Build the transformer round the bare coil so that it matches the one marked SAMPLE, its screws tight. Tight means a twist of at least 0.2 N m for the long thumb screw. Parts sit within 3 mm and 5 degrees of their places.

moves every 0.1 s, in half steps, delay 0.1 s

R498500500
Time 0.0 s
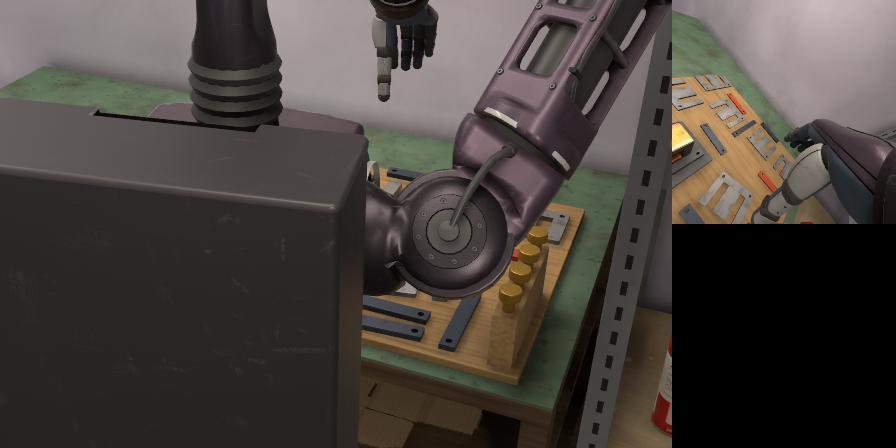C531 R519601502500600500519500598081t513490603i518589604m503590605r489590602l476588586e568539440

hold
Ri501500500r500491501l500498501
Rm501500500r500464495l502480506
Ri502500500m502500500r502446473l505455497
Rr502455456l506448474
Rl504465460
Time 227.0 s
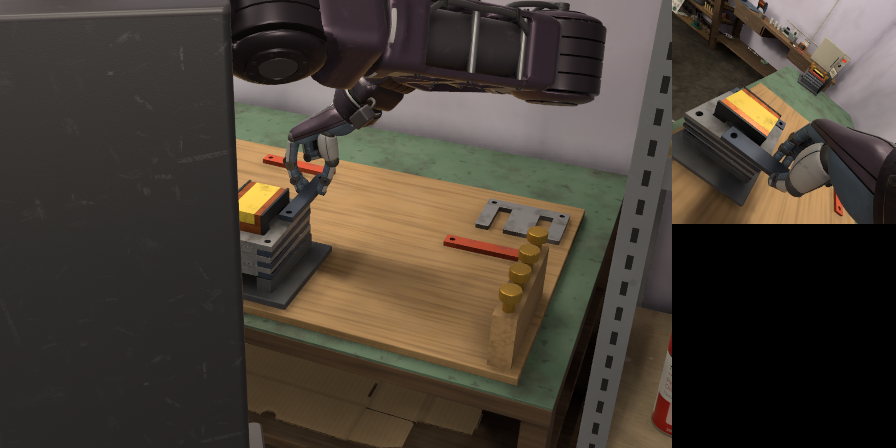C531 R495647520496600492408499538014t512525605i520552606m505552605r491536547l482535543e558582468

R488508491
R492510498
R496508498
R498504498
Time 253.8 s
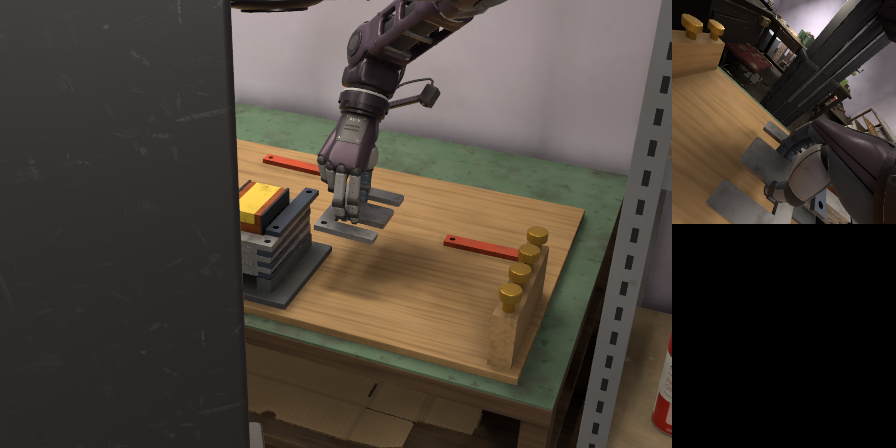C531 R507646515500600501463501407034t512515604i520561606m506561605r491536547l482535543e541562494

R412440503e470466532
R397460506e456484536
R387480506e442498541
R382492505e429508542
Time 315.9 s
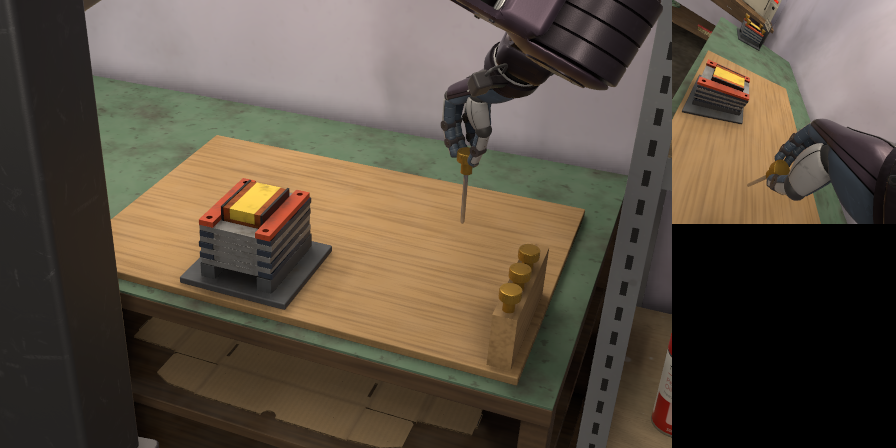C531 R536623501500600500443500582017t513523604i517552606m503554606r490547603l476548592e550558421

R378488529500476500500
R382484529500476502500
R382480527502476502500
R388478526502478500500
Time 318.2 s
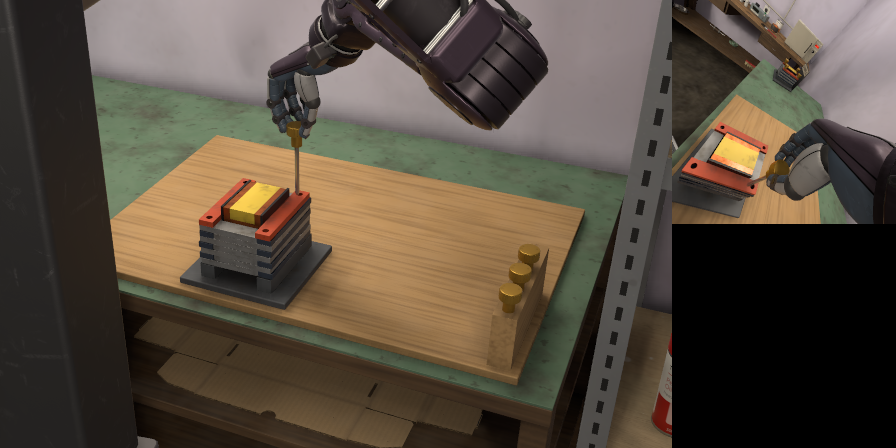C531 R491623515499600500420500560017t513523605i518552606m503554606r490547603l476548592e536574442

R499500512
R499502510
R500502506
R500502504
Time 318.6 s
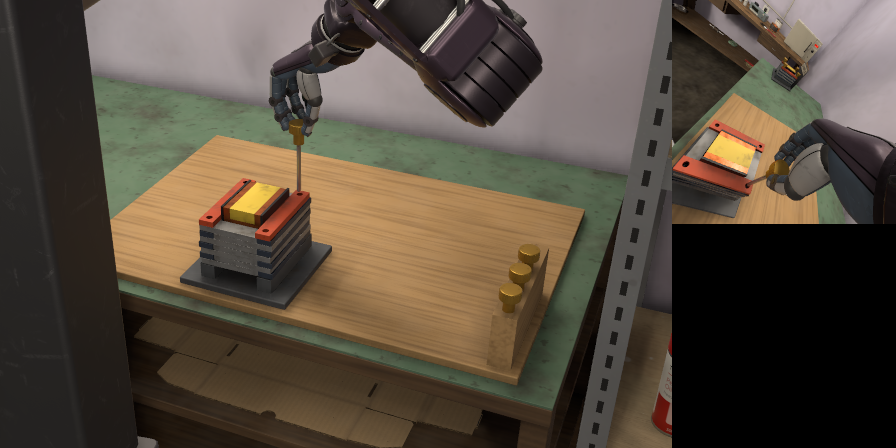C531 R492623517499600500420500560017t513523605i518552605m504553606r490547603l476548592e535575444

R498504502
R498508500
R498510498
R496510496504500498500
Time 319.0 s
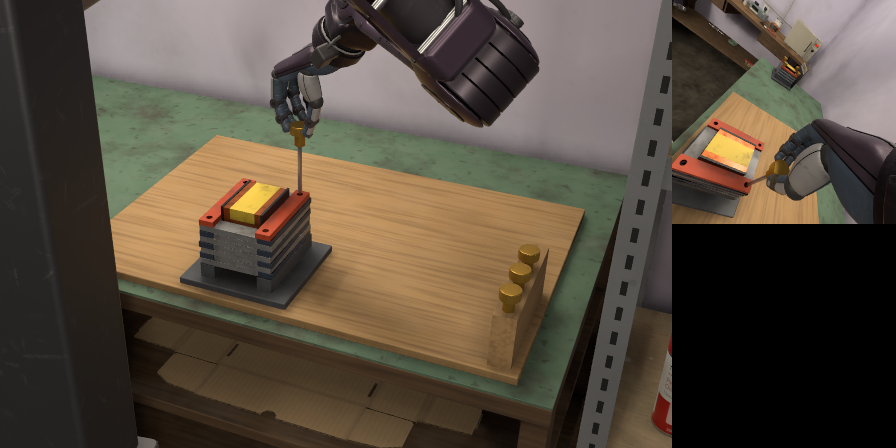C531 R492625518499600500420500560017t513523605i518552605m504553606r490547603l476548592e534575444

R496510494506500496500
R496508492506500496500
R496508496504500498500
R496510498
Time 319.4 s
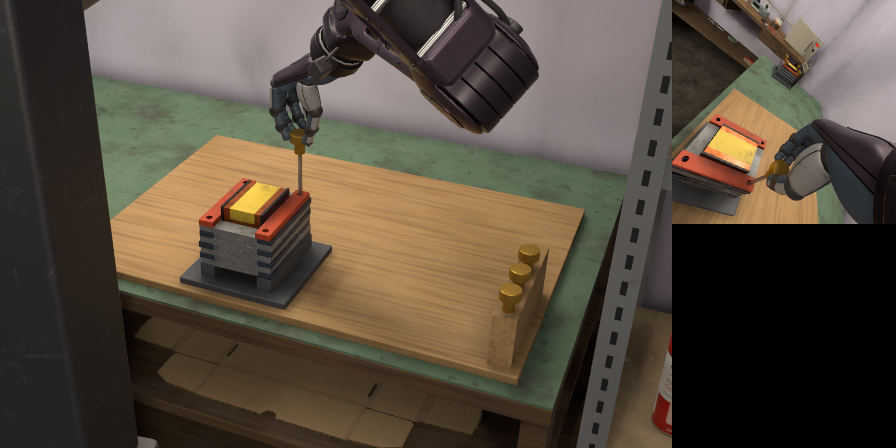C531 R492627517501600503420499560017t513523605i518552605m504553606r490547603l476548592e534576442

R498512500
R498512500
R498510500
R498510500
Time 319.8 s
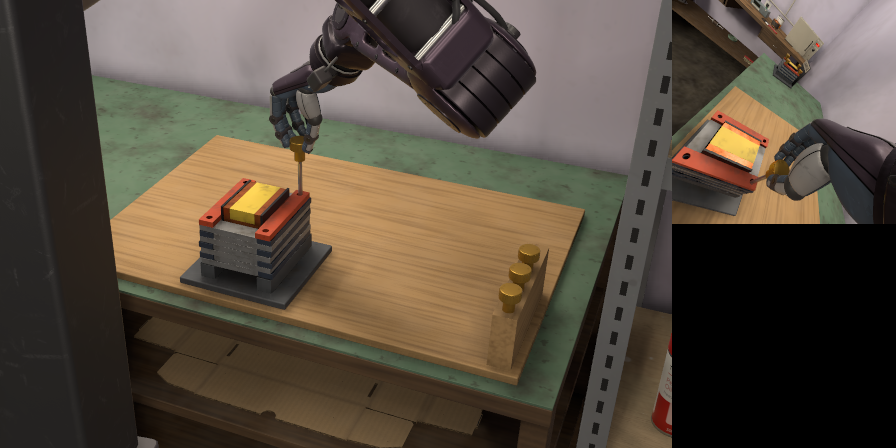C531 R492629517501600503420499560017t513523605i518552605m504553606r490547603l476548592e533577442

R498510500
R498510500
R498510500
R498512498
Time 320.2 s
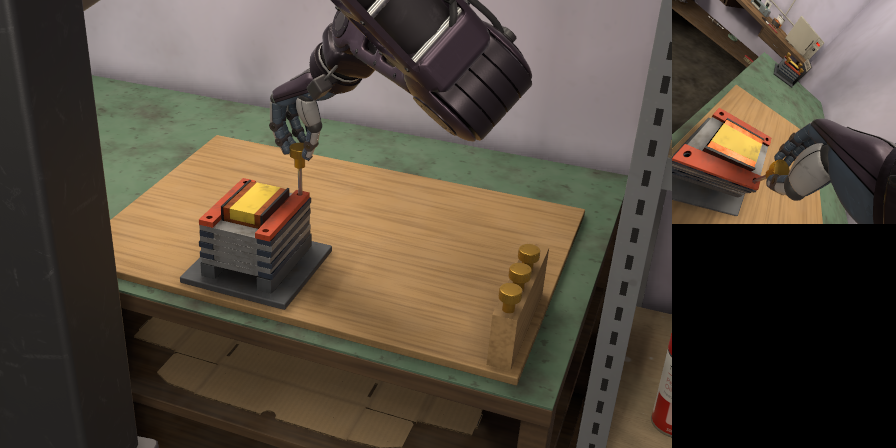C531 R492632517501600503420499560017t513523605i518552605m504553606r490547603l476548592e533577442

R498512498
R498510500
R498510500
R498510500
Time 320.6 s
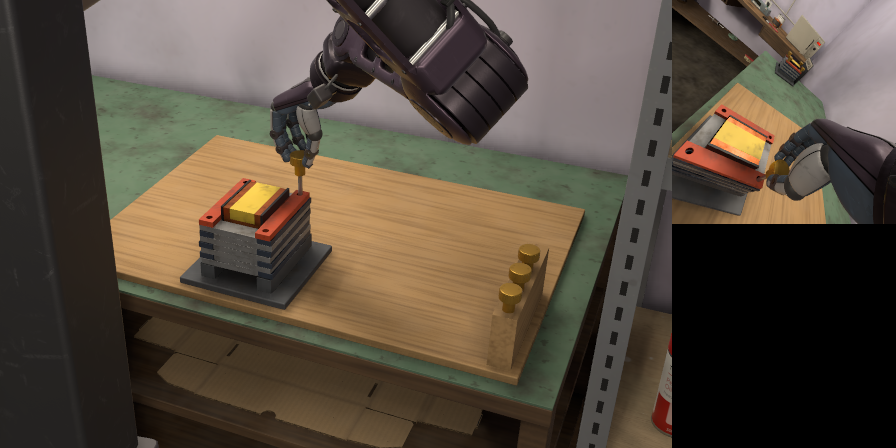C531 R492634517501600504420499560017t513523605i518552605m504553606r490547603l476548592e532578442

R498510500
R496510500
R498510500
R498510500
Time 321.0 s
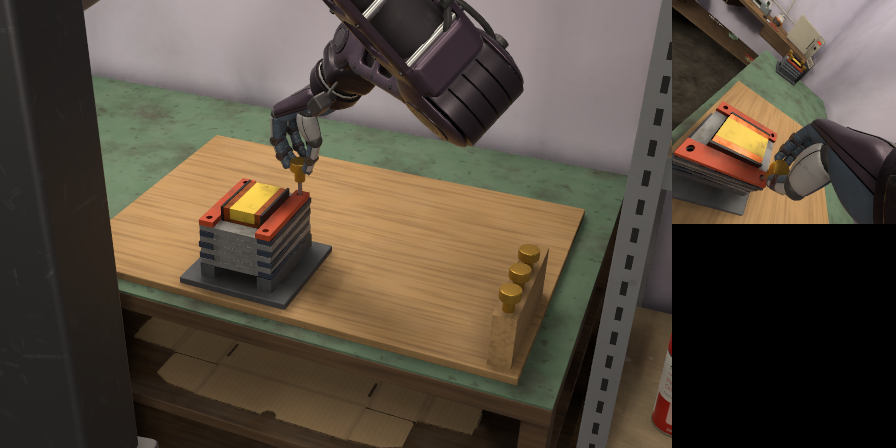C531 R491637517501600503420499560017t513523605i518552605m504553606r490547603l476548592e531579442

R498510500
R498512500
R498512500
R498510500
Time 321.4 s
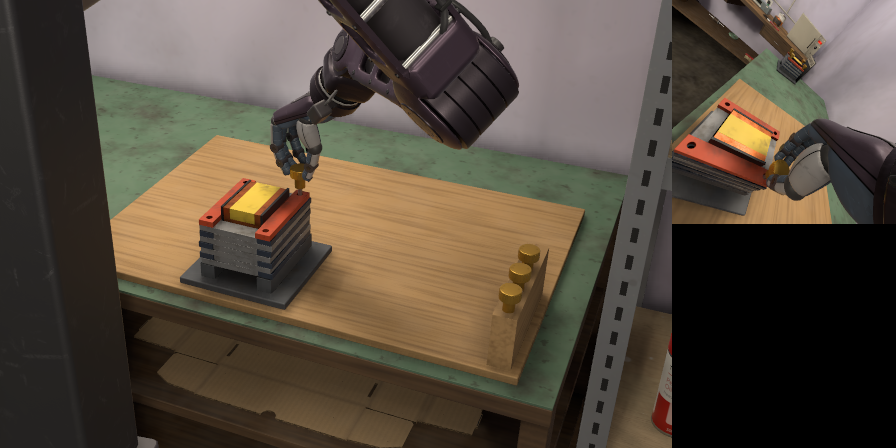C531 R492639517501600503420499560017t513523605i518552605m504553606r490547603l476548592e530580442

R498510500
R496508500
R498498500
R498498500
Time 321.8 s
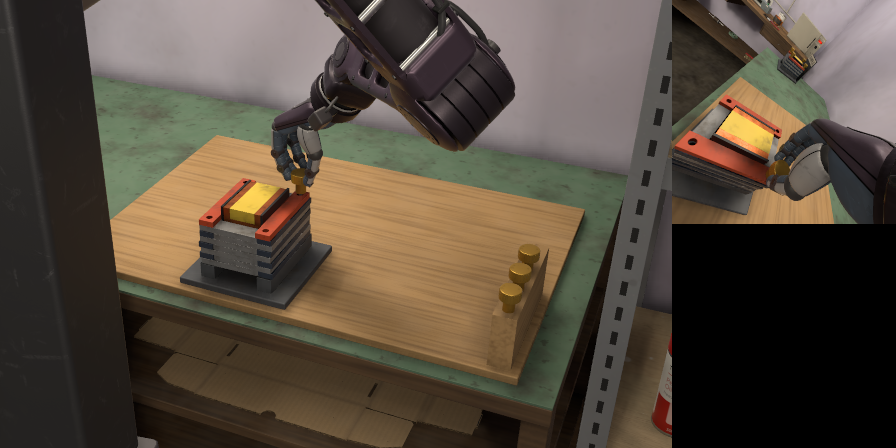C531 R492641517501600504420499560017t513522605i518551605m504553605r490547603l476548592e530580442

hold
hold
hold
hold
R496500502498500502500t501508498i499497499m500496498
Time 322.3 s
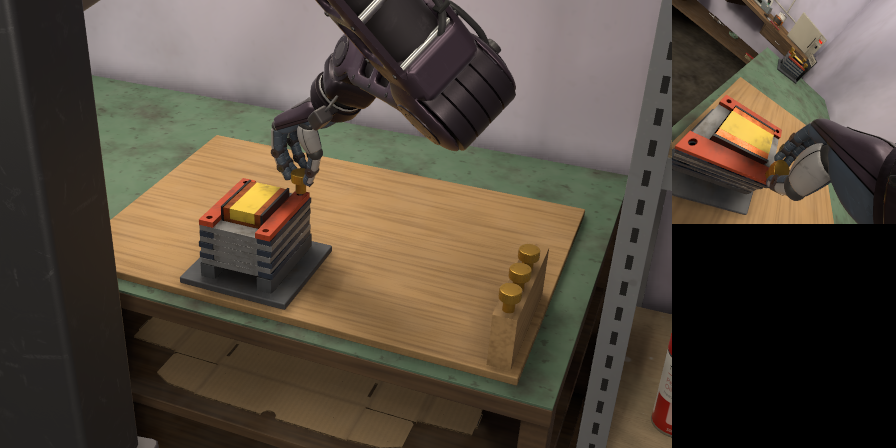C531 R492640517501600504420499560017t513522605i518551605m504553606r490547603l476548592e530580442

R496500504494500504500t500502500i500499500m500499500
Rt500499500i500502500m500502500r500502500l500502500
R494502500t500497500i500504500m500504500r500504500l500504500
R492506494t500495499i500509500m500508500r500509500l500508500
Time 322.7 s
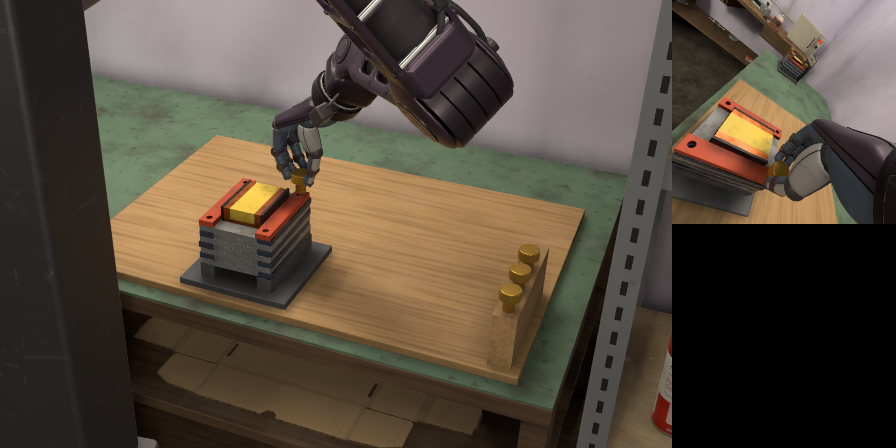C531 R492640517500600501420499560021t513520605i518552605m504554606r490548603l476549592e529580443

R487506485t500492499i500511500m500510500r500513500l499515500
R478504467t500495500m500507500l500513500
R473500450t500498500r500509500
R493498456t500501500l501504499
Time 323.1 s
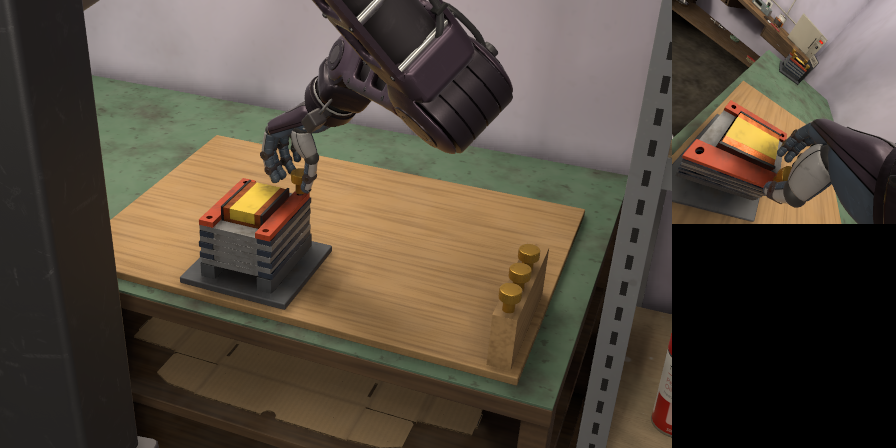C531 R488642512500600501420499560038t513513604i518563605m504563606r490560603l476563592e530581438

R518500471
R528500500
R527500526
R528500538
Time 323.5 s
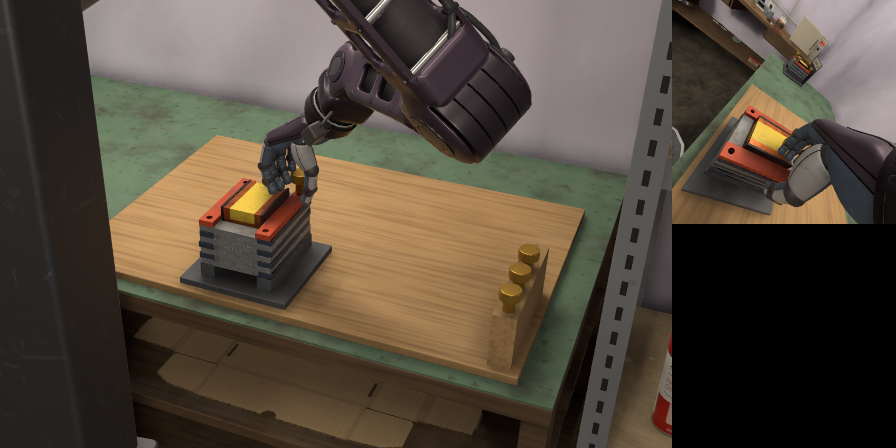C531 R491641508499600501420499560037t513514604i518564605m504564606r491565603l477567591e532579437

R534500544r499497499l500499501
R536502542r499493499
R532502540m499494499r499495499
R506500532m499493498r499499500
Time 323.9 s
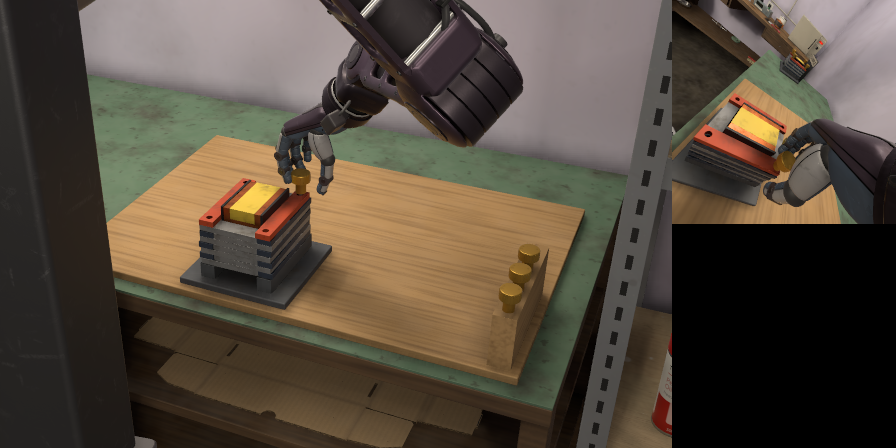C531 R496641516499600501420499560041t513514604i519570605m504567606r490564602l477566592e531578443

R477500521i498492499m500498499
R458498494500500498500i499495500r500501500
R456498467i500499500
R461498450
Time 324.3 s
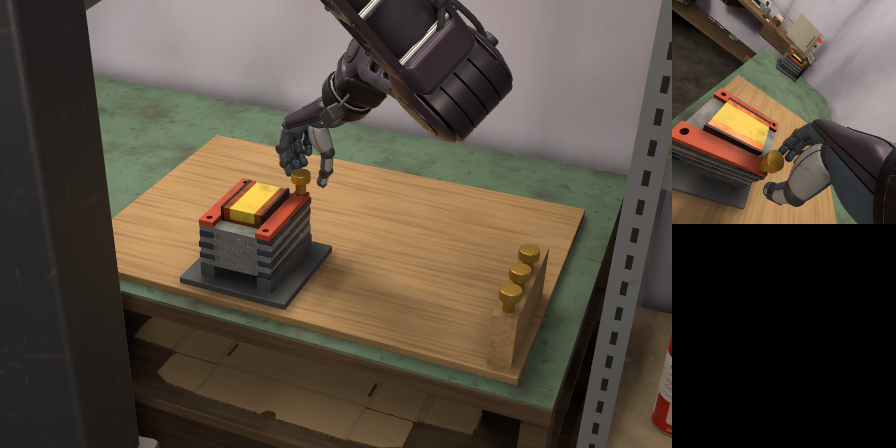C531 R492641518500600501420500560036t513514604i517562605m504563605r489564602l477565592e529580443

R469500446
R491500455i500501500
R516500471
R526500499
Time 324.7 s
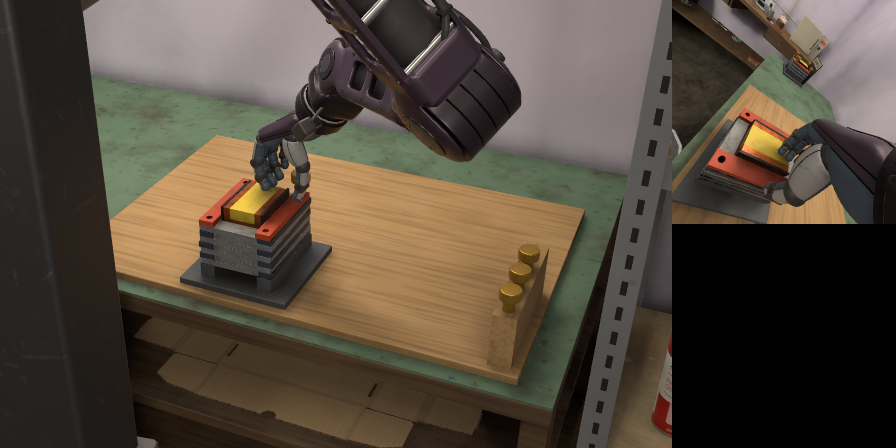C531 R488641508500600501420500560036t513514604i518563605m504563605r489564602l477565592e531580437

R527500526
R528500538
R534500544r499497500
R536502542r499493500
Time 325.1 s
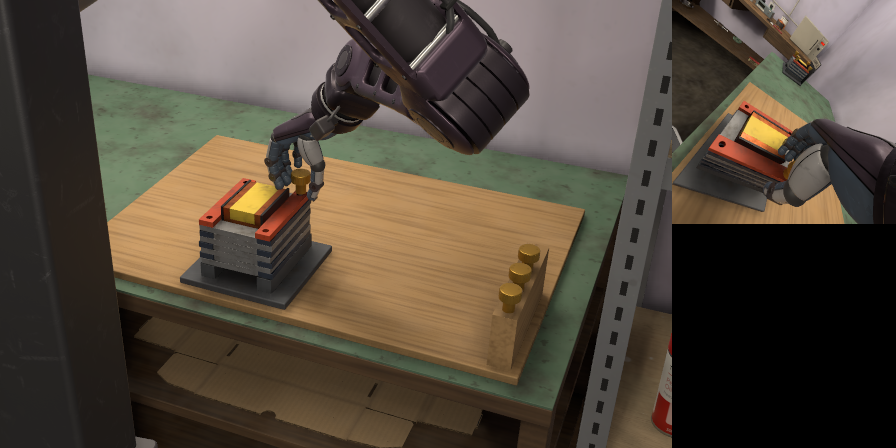C531 R492641511500600501420499559037t513514604i518564605m504564605r491570602l477566592e532578439

R532502538m499495500
R506500530m499494500r500499500
R477500521i499492500m499498500
R458500494m499500500r500501500
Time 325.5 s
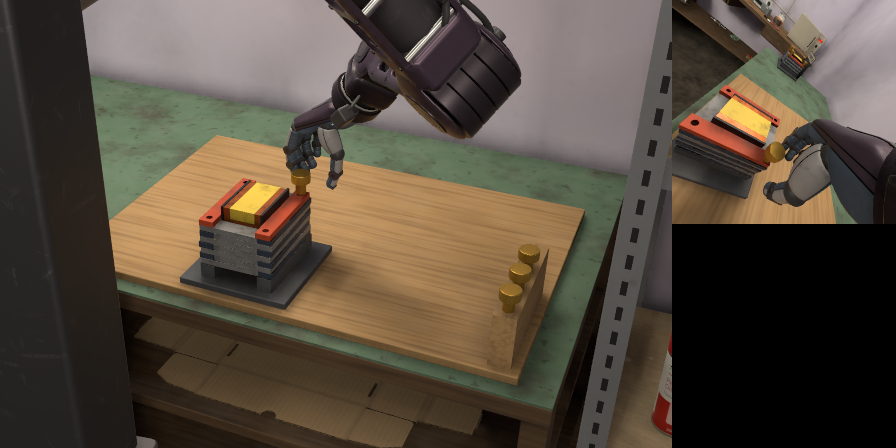C531 R497641519500600501420499560037t513514604i518565605m503563605r490563602l477565592e530579446

R454498467i500499500m500501500
R459498450
R467500444i500501500
R493502454
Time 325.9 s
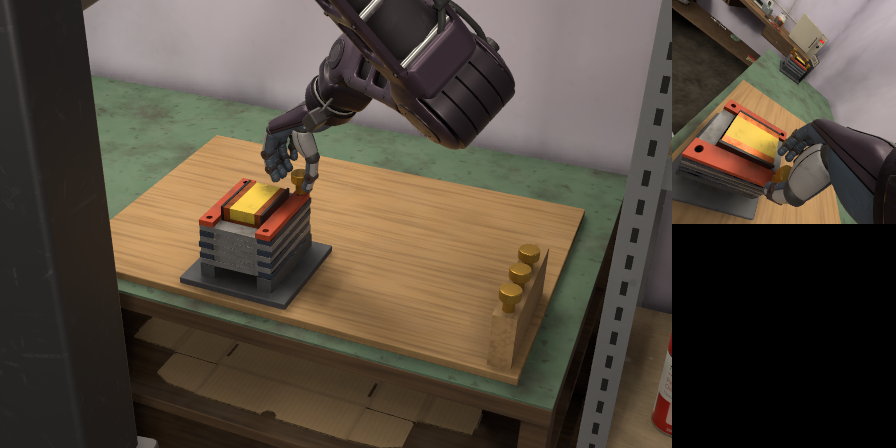C531 R488641512500600501420500560036t513514604i518563605m503564605r490564602l477565592e530580439

R518500471
R526500499
R527500526
R528500538
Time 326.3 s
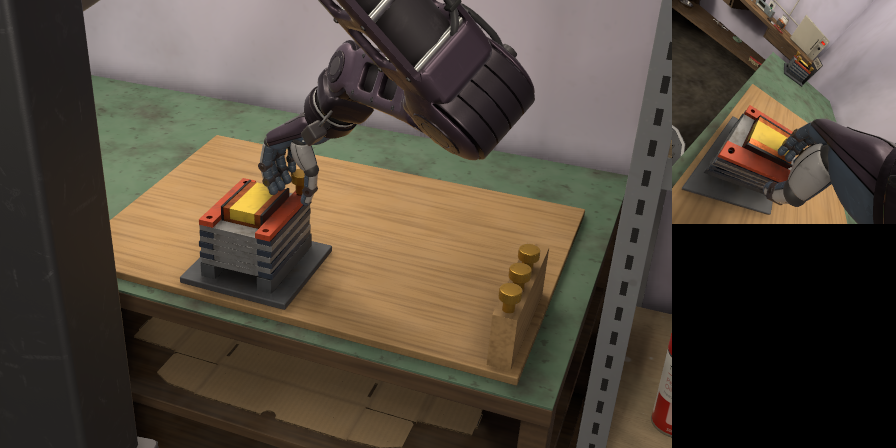C531 R491641508500600501420499560036t513514604i518563605m503564605r491565602l478566592e533578437

R534500544
R536500542r499492499
R532500540m499494499r499495499
R506500532m500493499r500499500
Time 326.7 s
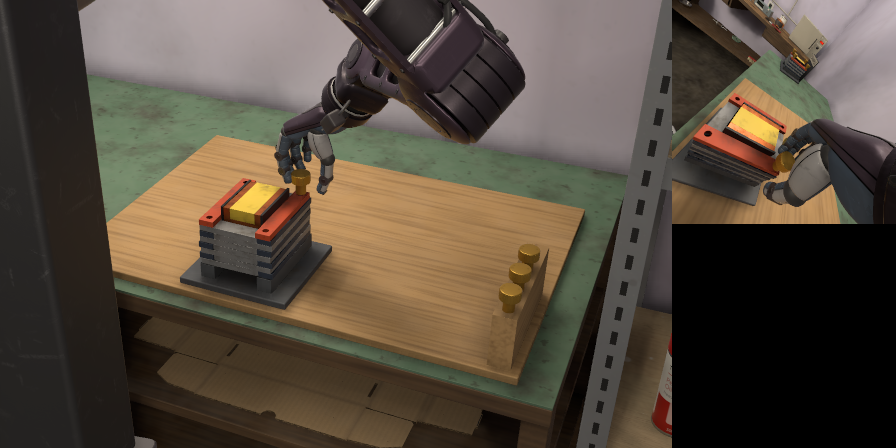C531 R495641515499600501420499559041t513514604i519567606m504568606r490565602l477566592e532578442

R477502521i499492499m500498499
R458500494
R456498467i500499500m500501500
R461498448i500501500
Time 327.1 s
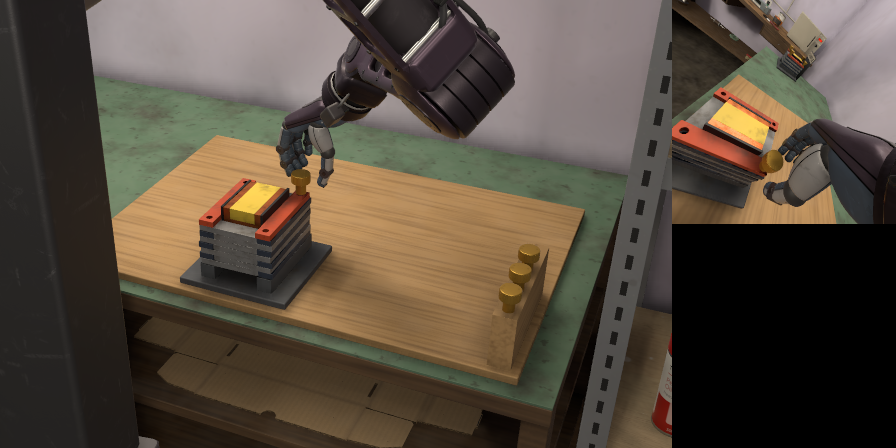C531 R492642518500600500420500560036t513514604i518562605m503563605r490564602l477565592e530579444

R467500444
R491500455i500501500
R516500471
R526500499
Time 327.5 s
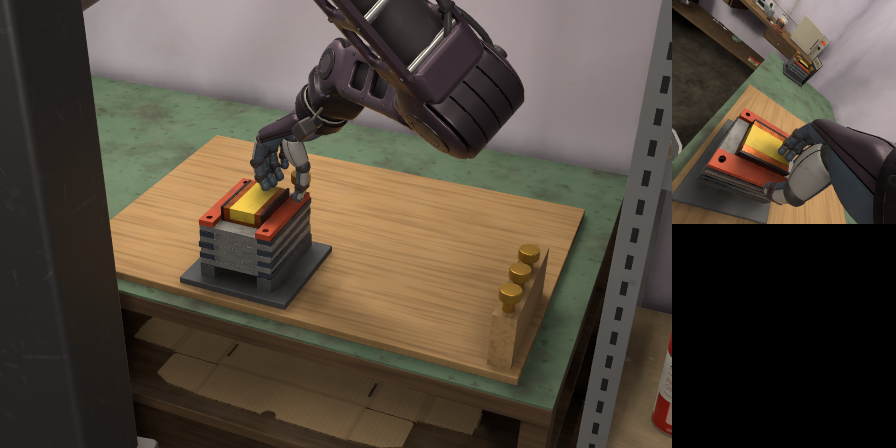C531 R488641508500600501420500560036t513514604i518563605m503563605r490564602l477565592e533579436

R527500524
R528500538
R533500546
R536502544r499493499
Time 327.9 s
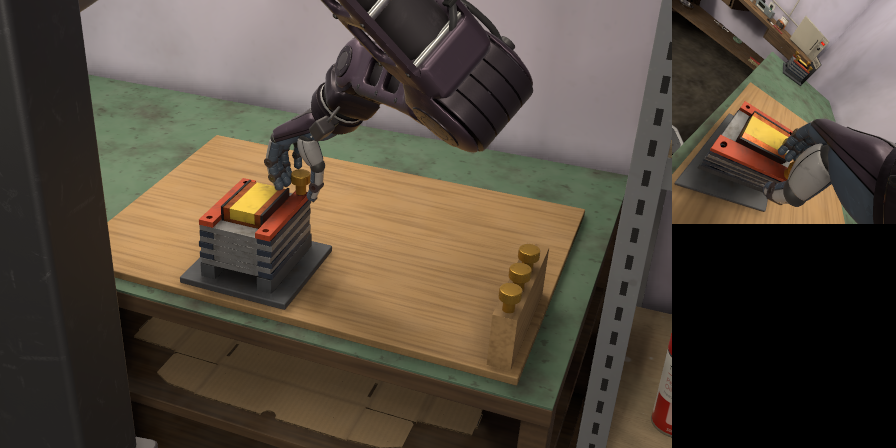C531 R493641512500600501419499559038t513514604i518564605m504566605r490569603l477565592e532578441

R532502538r499495499
R506500530i499496500m499494499r500499500
R477500521i499492500m500498500
R458498494m500500501r500501500
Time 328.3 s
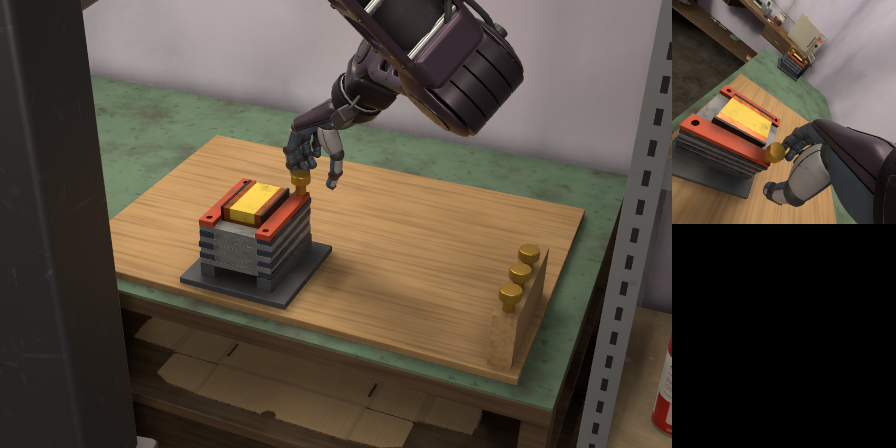C531 R497642519500600501420499560037t513514604i518565605m503563605r490563602l477565592e530578446

R456498467i500499500m500501500
R461500450i500501500
R467500446
R493500456
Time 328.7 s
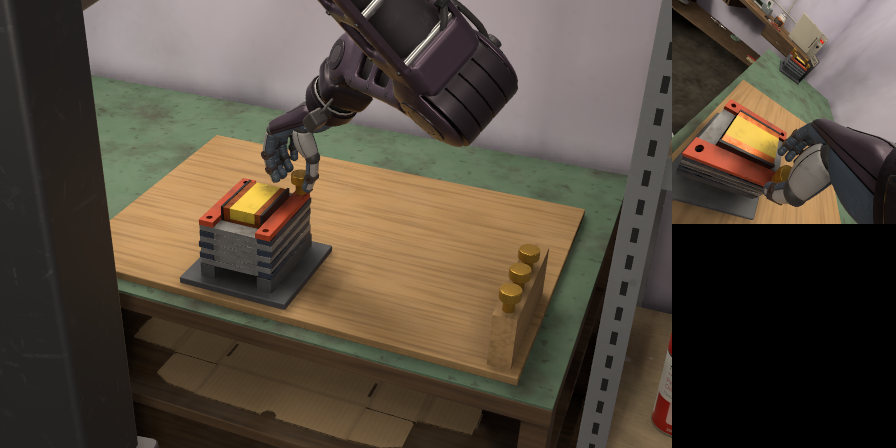C531 R488641512500600501420500560036t513514604i518563605m503564605r490564602l477565592e531579439

R516500471
R526500499
R527500524
R528500538
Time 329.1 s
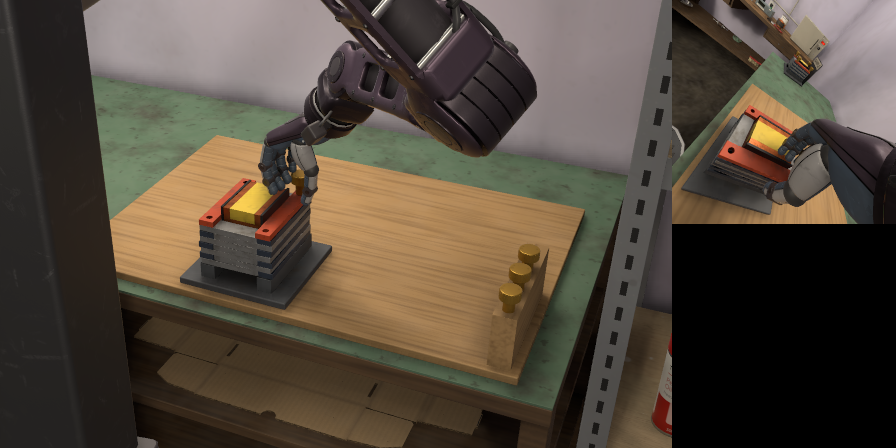C531 R491641508500600501420499560037t513514604i518564605m503564605r491565602l477566592e533578438

R534500544r499497500
R536502542m500499500r499493500
R534502538m499494500r499495500
R525500523m500494499r499499500
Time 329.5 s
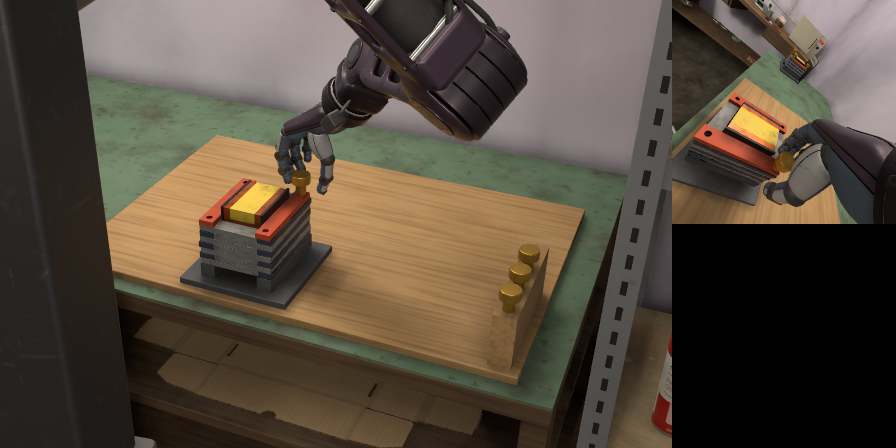C531 R496641516500600501420499559041t513514604i519570606m503566605r490564602l477565592e532577444

Ri499492499m500498500
Ri499492499r500501500
Rm500501500
R492498500i500493499
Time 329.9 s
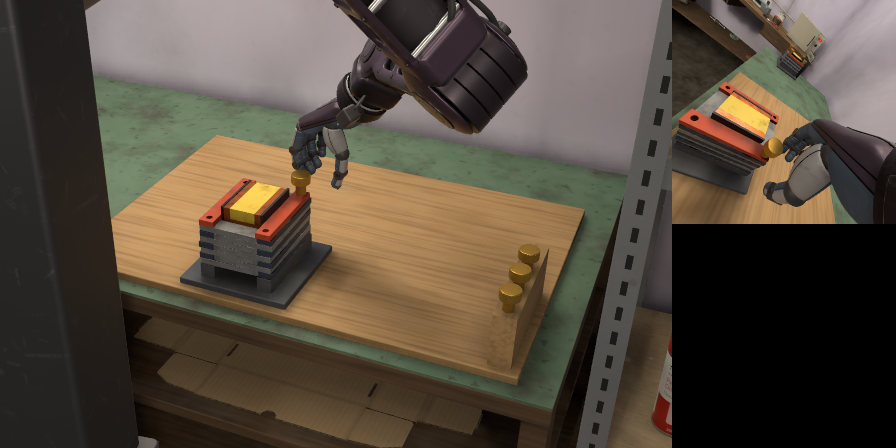C531 R499641518500600501420499560037t513514604i517566605m503563605r489564602l477565592e532577445

R480500507
R463500510
R457498489i501497500
R458498468i501501501
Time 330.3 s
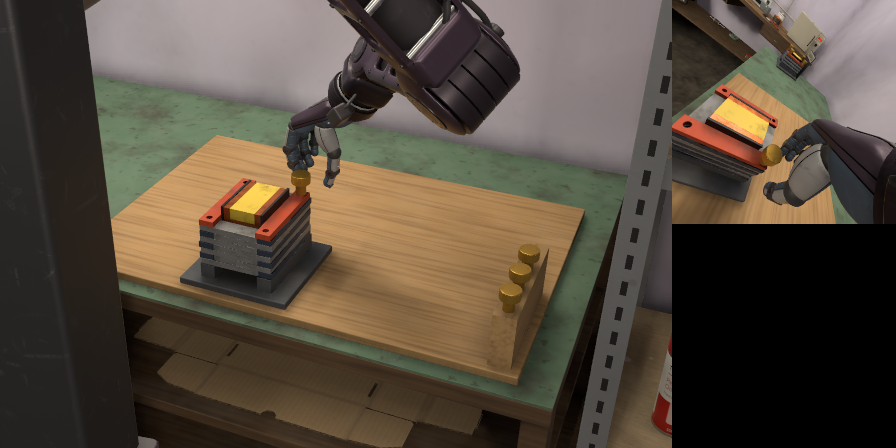C531 R495642519500600500420500560035t513514604i517560604m503564605r489564602l477565592e530578446

R463500450i500504501
R467500444
R491500453
R516500473
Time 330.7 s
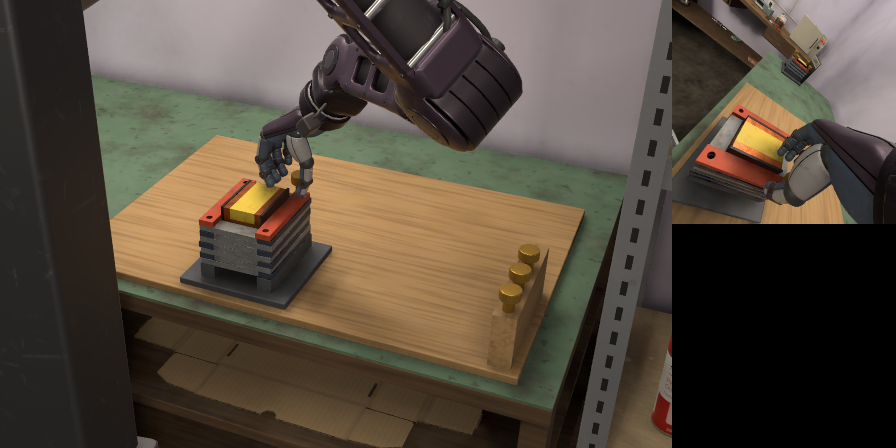C531 R488641510500600501420500560036t513514604i518562605m503564605r489564602l477565592e531579439

R528500502
R527500524
R528498538
R534498544
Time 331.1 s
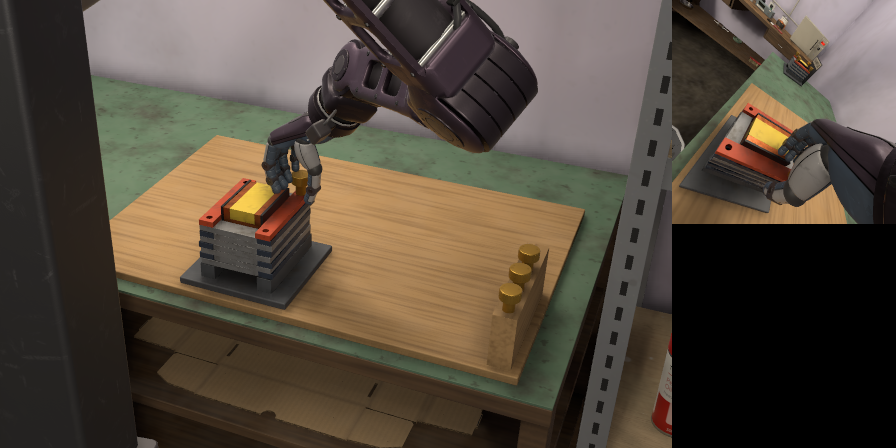C531 R492641509500600501420499559036t513514604i517563605m503564605r491569603l477565592e533577439

R536500542r499493499
R532502538m499494499r500496499
R506502532m500493499r500499500
R475500521i499492499m500498500
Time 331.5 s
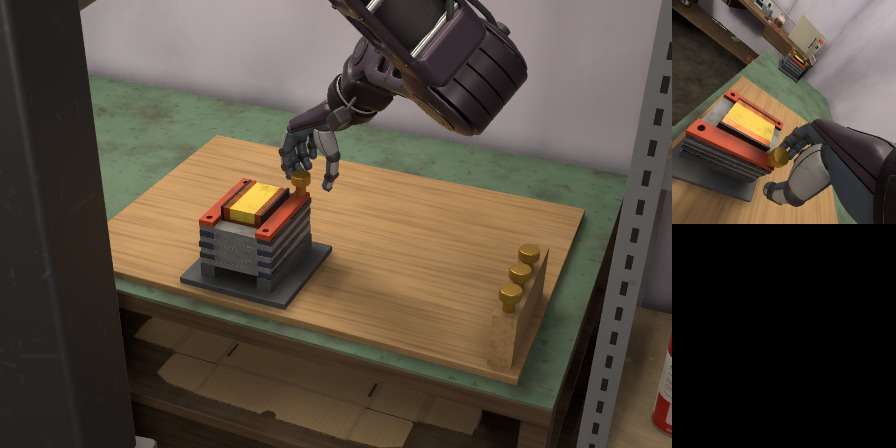C531 R498641518500600501420499560039t513514604i518569606m503564605r489563602l477565592e532577445

R458498494
R458498468i500499500m500501500
R461500450m500501500
R467500444i500501500
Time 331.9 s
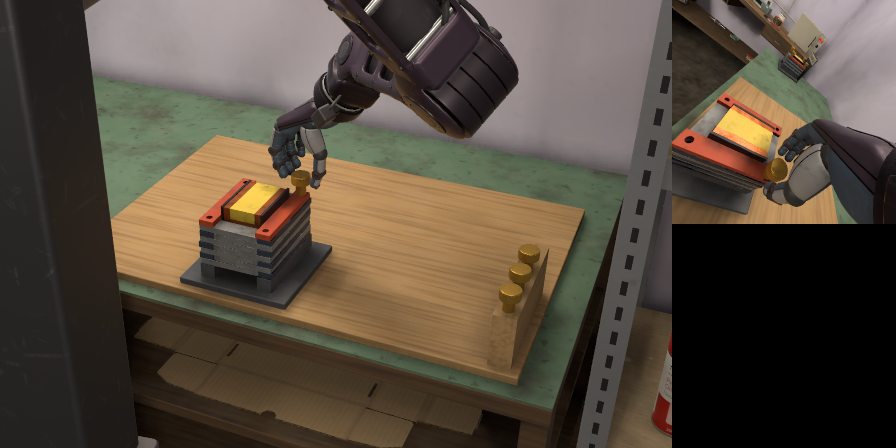C531 R490641515500600501420500560036t513514604i517563605m503563605r489564602l477565592e531579442

R491500453i500501500
R516500473
R528500500
R527500524
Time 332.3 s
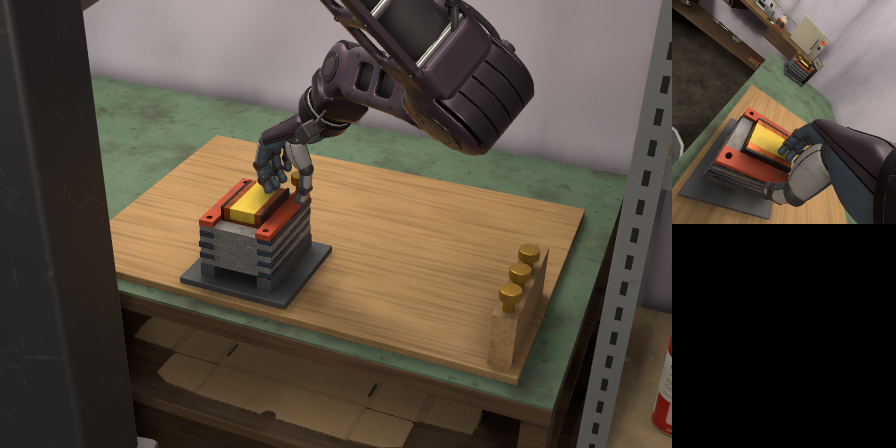C531 R490641507500600501420500560037t513514604i517564605m503563605r489564602l477565592e534577437

R528500538
R533500546r499497500
R536500544r499493499
R532500540
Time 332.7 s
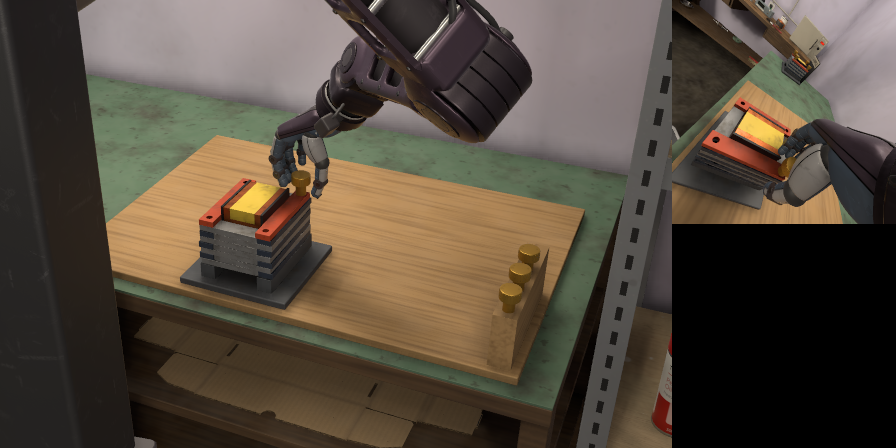C531 R495641514500600501420499559040t513514604i518565605m504570606r490565602l477565592e533577443

R506500532i499496500m499494499
R477500521i499493500m500498500r500501500
R458500494
R456498467i500499500m500501500
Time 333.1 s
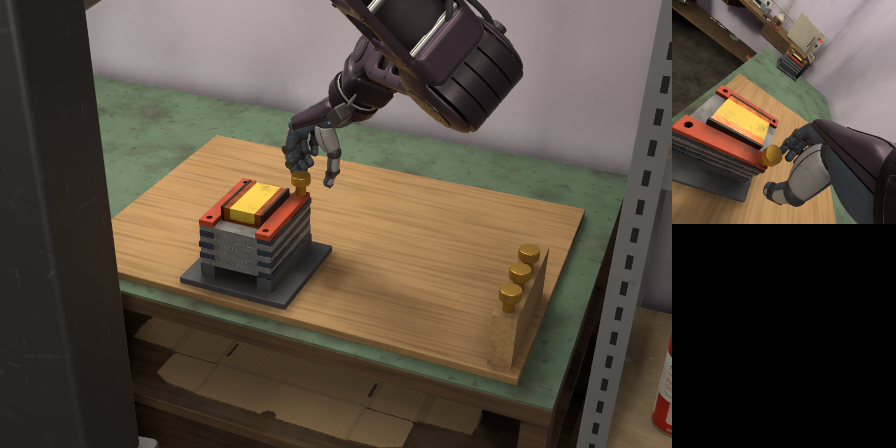C531 R495641520500600501420499560036t513514604i517563605m503563605r490564602l477565592e531578446

R459500448
R467500444i500501500
R493500456
R518500471
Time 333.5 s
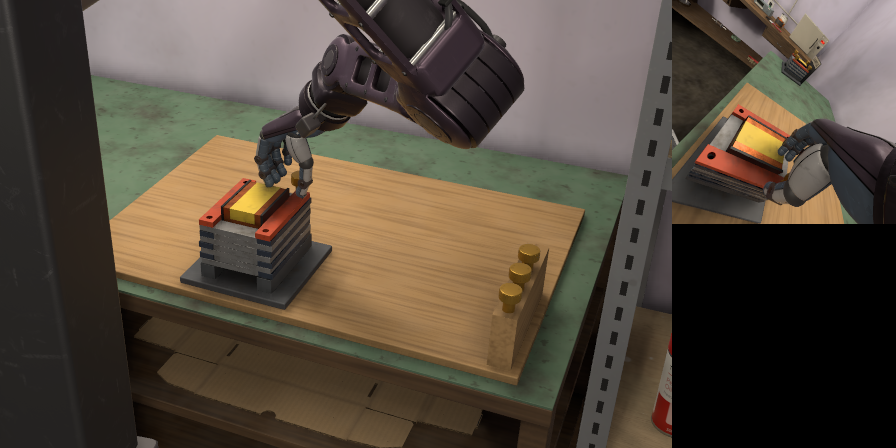C531 R487641509500600501420500560037t513514604i517563605m503564605r490564602l477565592e532578438

R528500500
R528500528
R528500542r499499500
R529500546
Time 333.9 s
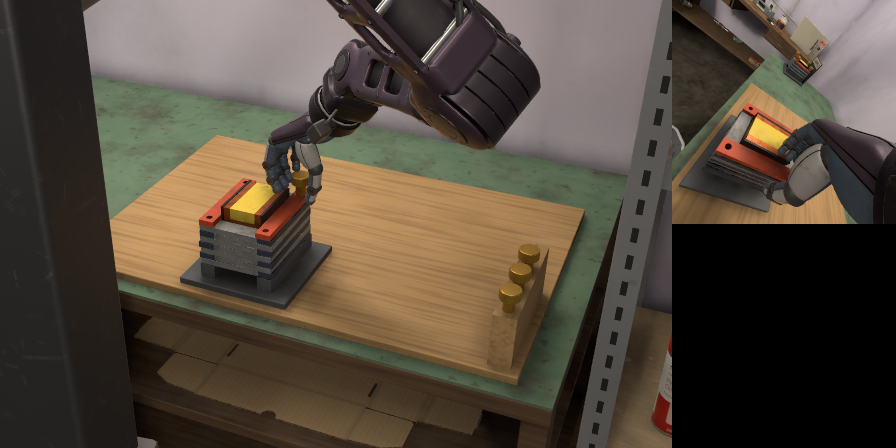C531 R492641510500600501420499560037t513514604i517564605m503564605r491570602l477565592e533577440

R510500539m500498500r499493500
R488500527m499494499
R472500498i500498500r500499500
R468498470i500499500m500499500r500501500
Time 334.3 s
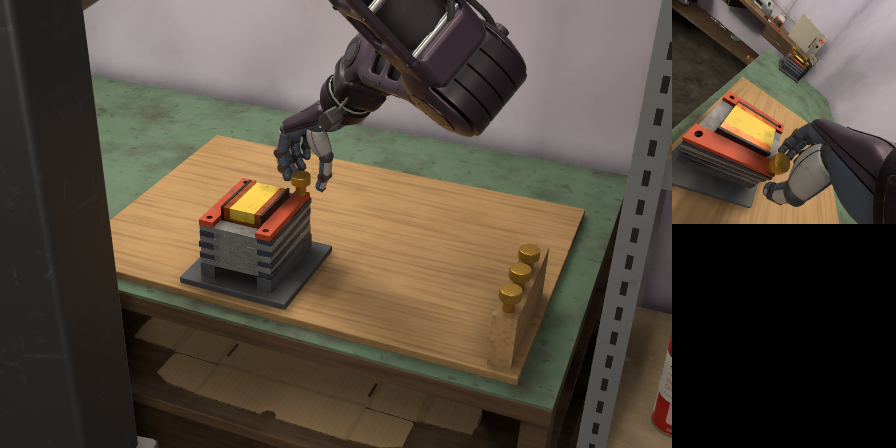C531 R494642517500600501420500560037t513514604i518564605m503564605r489563602l477565592e532577444

R490498461
R516500473
R528500500
R527502522
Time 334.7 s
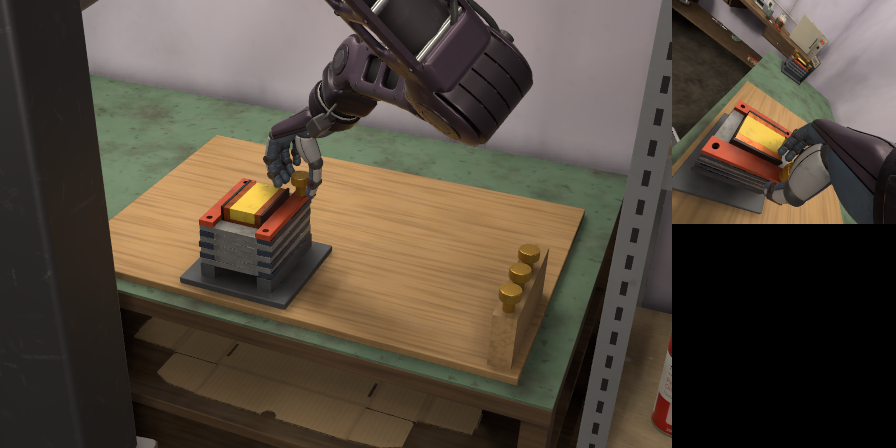C531 R492641511500600501420499560037t513514604i518563605m503564605r489569603l477565592e534577440

R524502529r500493499
R517500525m499494499
R497500520m499492499r500499500
R481500519
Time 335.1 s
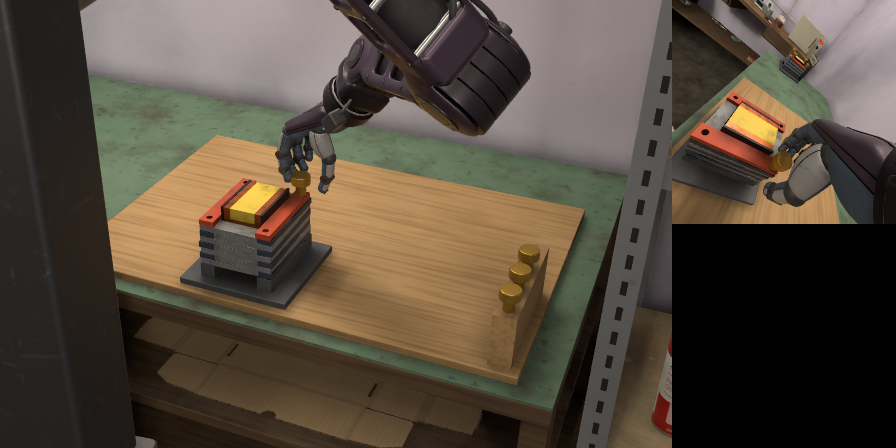C531 R495641516500600501420499560039t513514604i519567606m503566606r489563602l477565592e532577444

R479500513i499496499m500498499
Ri500499500m500501500
hold
hold
